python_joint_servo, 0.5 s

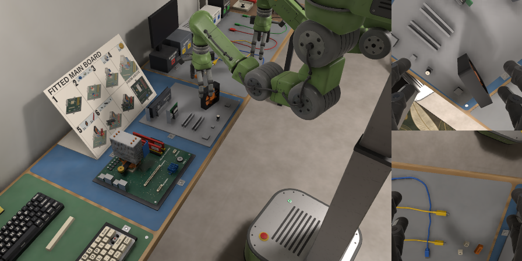R joints 6 -19 78 57 112 157 -3, 479 -237 159, 0 0 -100, -34 94 0, 126, tips 18 -74 147, 18 74 147, -18 74 147, -18 -74 147. L joints -11 -4 68 47 123 143 -82, 529 108 140, 1 0 -100, 81 -59 1, 111, tips 18 64 147, 18 -63 146, -18 -63 147, -18 63 147. Torso joints 745. Base. Camera -148 957 930, 46 -56 -69, -78 -63 -2
right.servo_j([0.097, -0.328, 1.357, 0.995, 1.959, 2.735, -0.058])
right.gripper.move(0.126)
right.move_thumb(0.018, -0.074, 0.147)
right.move_index(0.018, 0.074, 0.147)
right.move_middle(-0.018, 0.074, 0.147)
right.move_ring(-0.018, -0.074, 0.147)
left.servo_j([-0.197, -0.063, 1.182, 0.820, 2.155, 2.504, -1.425])
left.gripper.move(0.111)
left.move_thumb(0.018, 0.064, 0.147)
left.move_index(0.018, -0.063, 0.146)
left.move_middle(-0.018, -0.063, 0.147)
left.move_ring(-0.018, 0.063, 0.147)
torso.move(0.745)
base.move(0.000, 0.000, 0.000)

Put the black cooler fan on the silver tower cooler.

left.servo_j([-0.274, -0.011, 1.192, 0.702, 2.234, 2.394, -1.869])
left.gripper.move(0.112)
left.move_index(0.018, -0.064, 0.146)
left.move_middle(-0.018, -0.064, 0.147)
